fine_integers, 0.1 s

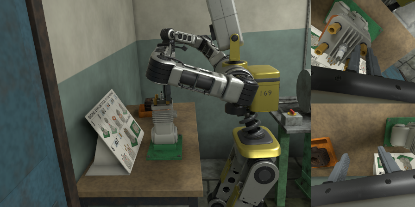R 327 -292 311, 0 0 -100, -21 98 0, 60. L 331 -8 264, 0 0 -100, -45 89 0, 13. Base. Camera 234 1195 616, 12 -95 -30, -99 -10 -8
32749,-29180,31093,3275,-31216,-63,6027,33058,-800,26408,-7197,30570,49,1306,0,0,0

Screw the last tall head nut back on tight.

32746,-29169,31086,3275,-31213,-61,6027,33026,-788,26435,549,31394,44,608,-9,1,0
